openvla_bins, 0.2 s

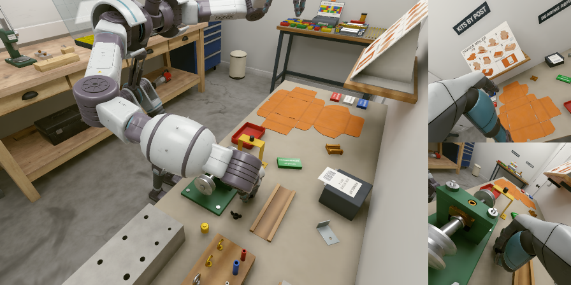R 111 174 788, 0 78 62, 55 -52 65, 6, tips 20 43 153, 34 68 155, 9 72 154. L 292 -570 1021, 0 78 62, -91 -26 33, 119, tips 22 14 152, 30 -130 154, 6 -130 154. Base. Camera 656, 0 -78 -63

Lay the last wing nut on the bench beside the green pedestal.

128 128 128 128 128 128 0 128 128 128 128 128 128 128 128 128 128 128 128 128 128 128 255 128 128 128 128 128 128 128 128 128 128 128 128
